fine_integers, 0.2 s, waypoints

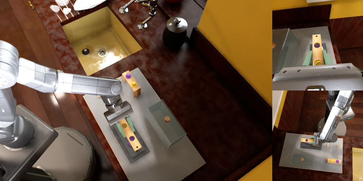R 343 -451 137, -30 -67 -68, -91 41 0, 33. Camera 170 -614 1031, 35 25 -90, 57 -82 0
34331,-45088,13673,13003,-20098,5660,3300

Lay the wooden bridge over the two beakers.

34340,-45057,13095,13010,-20089,5659,2322
